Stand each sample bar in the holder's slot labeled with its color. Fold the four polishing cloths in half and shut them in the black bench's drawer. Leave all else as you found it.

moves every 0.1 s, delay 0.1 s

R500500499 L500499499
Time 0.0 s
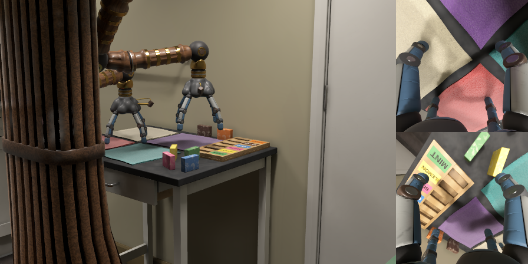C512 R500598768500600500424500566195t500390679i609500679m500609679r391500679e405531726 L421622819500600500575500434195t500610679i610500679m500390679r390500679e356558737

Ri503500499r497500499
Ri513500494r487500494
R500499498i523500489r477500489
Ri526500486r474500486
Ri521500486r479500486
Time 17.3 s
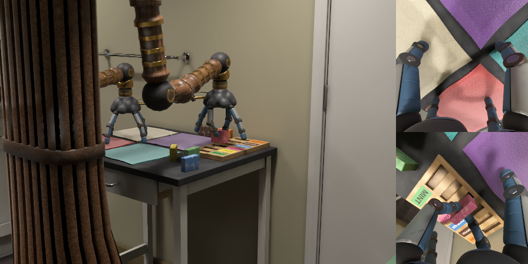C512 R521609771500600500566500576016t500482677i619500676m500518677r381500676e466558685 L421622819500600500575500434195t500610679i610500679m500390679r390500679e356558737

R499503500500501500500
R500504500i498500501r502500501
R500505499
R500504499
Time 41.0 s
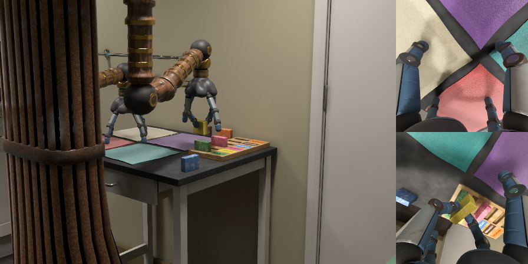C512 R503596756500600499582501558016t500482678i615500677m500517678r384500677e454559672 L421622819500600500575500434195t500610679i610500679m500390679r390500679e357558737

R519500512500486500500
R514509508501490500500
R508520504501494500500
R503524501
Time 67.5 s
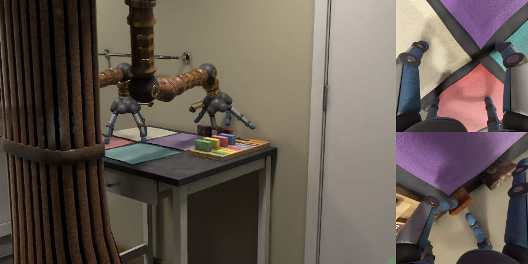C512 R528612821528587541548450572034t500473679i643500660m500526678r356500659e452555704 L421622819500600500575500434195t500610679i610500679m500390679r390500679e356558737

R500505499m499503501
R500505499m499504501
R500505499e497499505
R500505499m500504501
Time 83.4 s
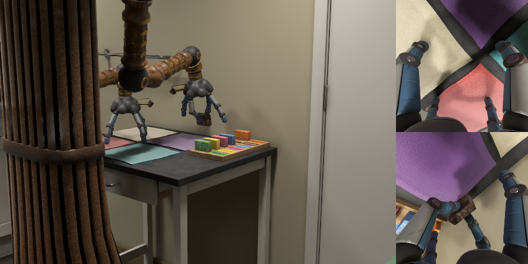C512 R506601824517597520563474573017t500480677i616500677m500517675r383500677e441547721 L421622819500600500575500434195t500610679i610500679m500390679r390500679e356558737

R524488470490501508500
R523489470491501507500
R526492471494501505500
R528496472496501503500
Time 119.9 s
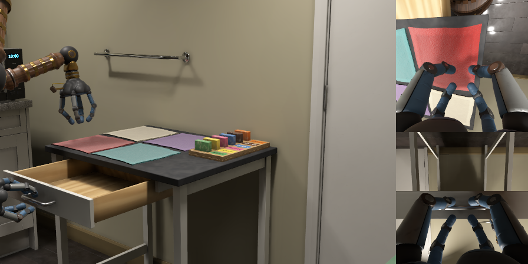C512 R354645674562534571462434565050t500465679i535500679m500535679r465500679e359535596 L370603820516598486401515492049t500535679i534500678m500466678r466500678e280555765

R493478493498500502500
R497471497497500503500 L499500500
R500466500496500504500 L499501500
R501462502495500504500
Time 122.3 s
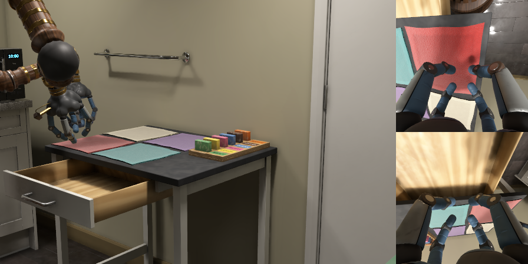C512 R385601733516592536491465593050t500465679i535500679m500535679r465500679e405525607 L371607819515598487401514492049t500535679i534500678m500466678r466500678e279556764

R510500539496499506500e502523541
R509500539495499506500e499523543 L499501499
R509501539495499506500e486528543
R509501538496499506500e474531542 L499501500
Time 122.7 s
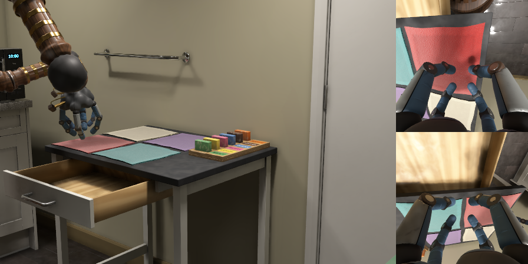C512 R389601750506596529493472596050t500465679i535500679m500535679r465500679e406535625 L371608819515598487401514492049t500535679i534500678m500466678r466500678e279556764

R509500537496500506500 L499501500
R509500538496499505500 L499501499
R509500538496499505500
R506500526498500503500
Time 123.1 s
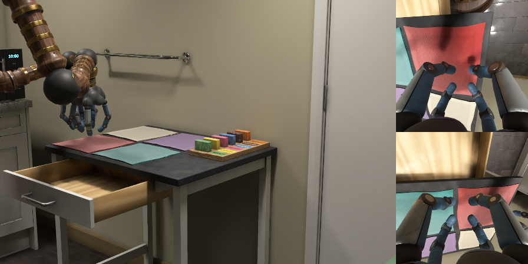C512 R393602766496598522494478597050t500465679i535500679m500535679r465500679e396547645 L371609818516598487401515492049t500535679i534500678m500466678r466500678e279556764

R502500512500500501500
R501499504
R501499502500500500500e495503507 L499499498
R501500503e493504508 L499500499
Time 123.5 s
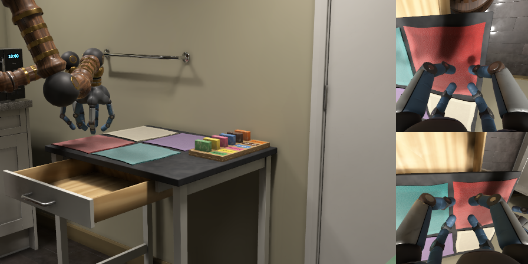C512 R395602772493598520494479598050t500465679i535500679m500535679r465500679e393550655 L371609818516598487401515492049t500535679i534500678m500466678r466500678e279556764

R500500505e490505509
R500499505500500500500e487506510
R501499504e485506511
R500499503499500500500e484506511
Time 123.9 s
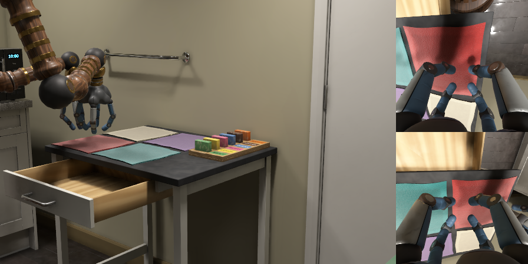C512 R395602774492598520494480598050t500465679i535500679m500535679r465500679e389552658 L371609818516598486401515492049t500535679i534500678m500466678r466500678e279556764

R500500503e483506512
R500502502499500500500e475508512
R499505500e456512516
R499505500e440513523
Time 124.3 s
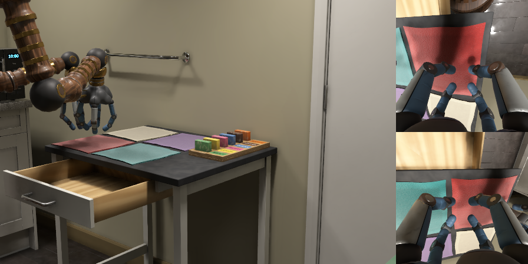C512 R396603775491598518494481598050t500465679i535500679m500535679r465500679e380555663 L371609818516598487401515492049t500535679i534500678m500466678r466500678e279556764

R498502502500500500500e436510532 L499500499
R499497505499500500500e438504540
R501494508499500500500
R502497512498500501500
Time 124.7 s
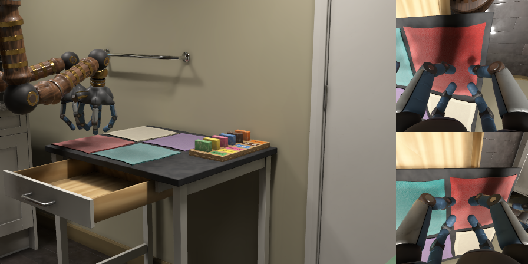C512 R396603777490598518494481598050t500465679i535500679m500535679r465500679e355559674 L371609818516598486401515492049t500535679i534500678m500466678r466500678e279556764

R503500516497500502500e457487561 L500500500
R505501519497500502500e472484556
R507505518498500501500e487486543 L500500499
R508508516499500500500 L500501498
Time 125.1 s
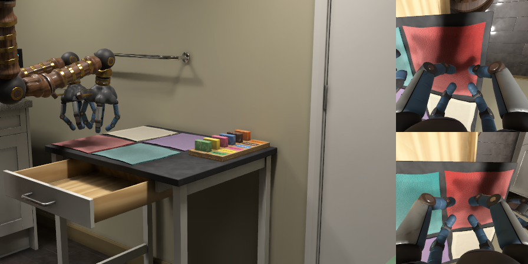C512 R398604785485598515494484599050t500465679i535500679m500535679r465500679e338554697 L371609819516598486401515492049t500535679i534500678m500466678r466500678e279556764

R507509511499500500500
R506509507
R505508505
R503506503
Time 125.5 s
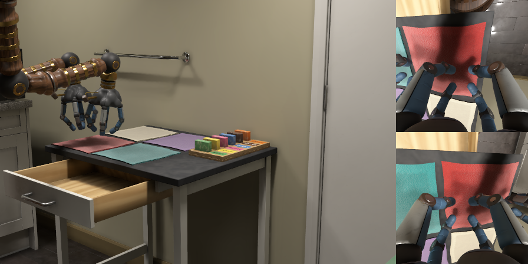C512 R401608789484598513494486599050t500465679i535500679m500535679r465500679e337551707 L371610818516598486401515492049t500535679i534500678m500466678r466500678e279556764

R501503501
hold
hold
hold
hold
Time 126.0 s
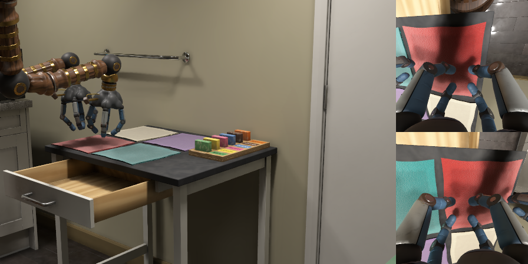C512 R402609790485598514494485599050t500465679i535500679m500535679r465500679e338551708 L371610818516598486401515492049t500535679i534500678m500466678r466500678e279556764

hold
R500499498 L500500498
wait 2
R500504499 L500503499
R501509500 L500508499
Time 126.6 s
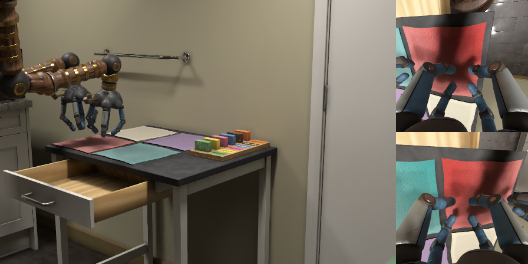C512 R402609790485598514494485599050t500465679i535500679m500535679r465500679e338551708 L371610818516598486401515492049t500535679i534500678m500466678r466500678e279556764

R501513500 L500512498
R502515500 L500514498
R502516500 L500514498
R501515500 L500514499
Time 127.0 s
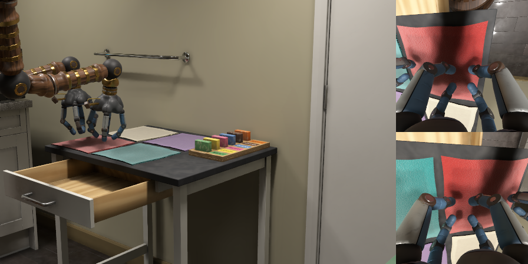C512 R403615790485598513494486599050t500465679i535500679m500535679r465500679e339551707 L372615818515598486401514492049t500535679i534500678m500466678r466500678e279556763

R501512500 L500512499
R501510499e500498506 L500510499
R501505499501500501500e500498506
hold
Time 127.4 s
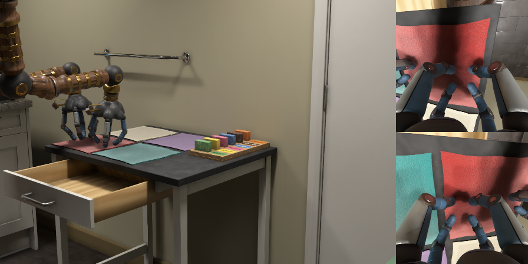C512 R403621791485598514494485599050t500465679i535500679m500535679r465500679e339551708 L372621818516598486401515492049t500535679i534500678m500466678r466500678e279556763

hold
R499500499 L500500499
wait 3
L500501499
R499501500
